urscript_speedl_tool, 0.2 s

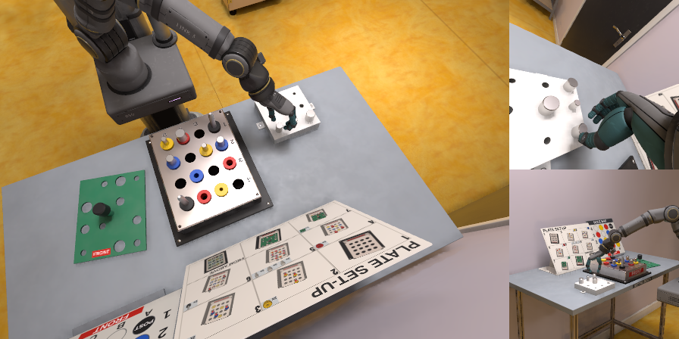R 63 595 383, 0 100 0, 89 0 -45, 27, tips 13 19 105, 18 59 105, 3 60 105. Base. Camera 660, -1 93 37, 100 1 0

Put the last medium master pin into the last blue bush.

speedl(in_tool([-0.001, -0.001, 0.070, 0.00, 0.00, 0.00]), a=5)
rq_move(193)
set_thumb([-0.001, 0.023, 0.000])
set_index([0.000, -0.027, 0.000])
set_middle([0.000, -0.030, 0.000])
set_base([0.000, 0.000, 0.00])
